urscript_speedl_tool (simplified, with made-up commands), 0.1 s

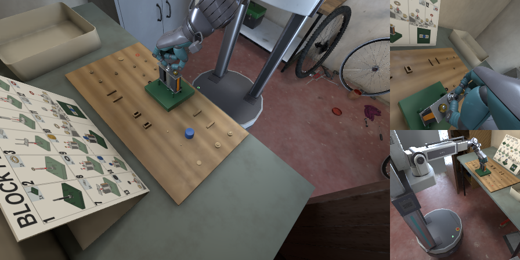R -36 396 451, 0 100 -1, -94 1 35, 0, tips 17 34 104, 19 63 104, 7 33 78, -8 30 71, -17 30 61. Base. Camera 1325, 9 86 50, 99 -11 0

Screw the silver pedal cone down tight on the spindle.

speedl(in_tool([0.000, 0.000, 0.000, 0.00, 0.00, 0.00]), a=5)
rq_move(255)
set_thumb([-0.001, -0.015, 0.007])
set_index([-0.009, 0.019, 0.003])
set_middle([0.000, 0.000, 0.000])
set_ring([0.000, 0.000, 0.000])
set_little([0.000, 0.000, 0.000])
set_base([0.000, 0.000, 0.00])
